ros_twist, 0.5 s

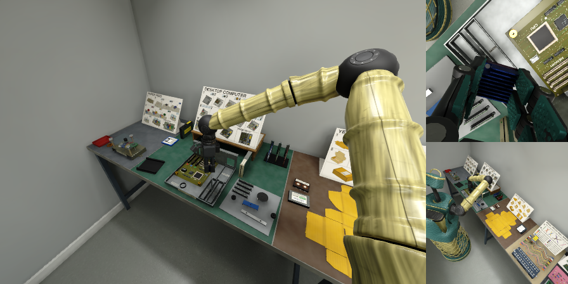R 707 -98 177, -1 -1 -100, 99 -12 -1, 39. Base. Head -10 35. Camera 137 -16 727, 81 -14 -57, -17 -98 0

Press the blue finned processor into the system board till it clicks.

twist: {linear: {x: 0.157, y: 0.098, z: -0.143}, angular: {x: 0.01, y: 0.01, z: -0.96}}
gripper: {position: 0.029}
cmd_vel: {linear: {x: 0.000, y: 0.000}, angular: {z: 0.000}}
head: {pan: 0.00, tilt: 0.00}
